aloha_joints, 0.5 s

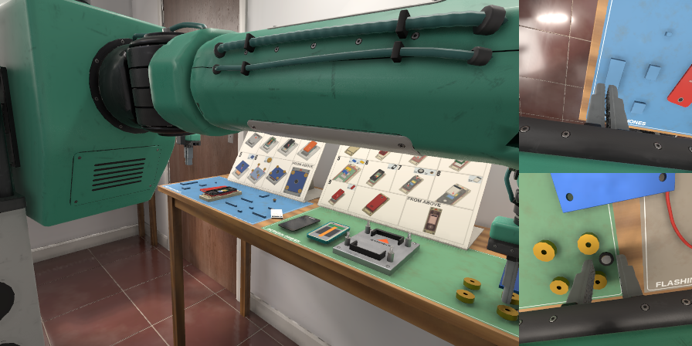R joints 97 100 -110 96 -93 76 7, 383 -690 26, 0 0 -100, -17 -99 0, 29. L joints 80 55 -82 92 85 -90 29, 623 357 89, 0 0 -100, -14 -99 1, 3. Torso joints 575. Base. Camera -192 -579 305, 80 56 -21, 58 -82 3
[1.404, 0.957, -1.428, 1.612, 1.480, -1.578, 0.504, 0.03, 1.686, 1.743, -1.922, 1.675, -1.621, 1.330, 0.114, 0.27, 0.575, 0.000, 0.000, 0.000]

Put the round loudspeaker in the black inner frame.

[1.404, 0.958, -1.428, 1.612, 1.480, -1.578, 0.504, 0.06, 1.669, 1.731, -1.941, 1.662, -1.618, 1.298, 0.120, 0.26, 0.575, 0.000, 0.000, 0.000]
